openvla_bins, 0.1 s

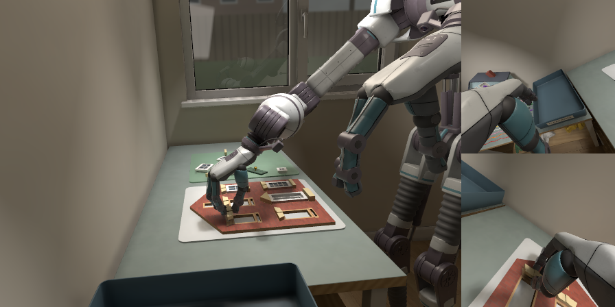R -6 149 858, 2 97 26, -99 6 -13, 11, tips 22 41 153, 30 72 155, 6 71 155. L 206 19 394, 4 96 26, 95 -12 28, 119, tips 21 13 152, 30 -130 154, 6 -130 154. Base. Camera 418, -5 -96 -26

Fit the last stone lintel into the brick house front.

128 129 129 128 128 128 0 128 128 128 128 128 128 128 128 128 128 128 128 128 128 128 255 128 128 128 128 128 128 128 128 128 128 128 128
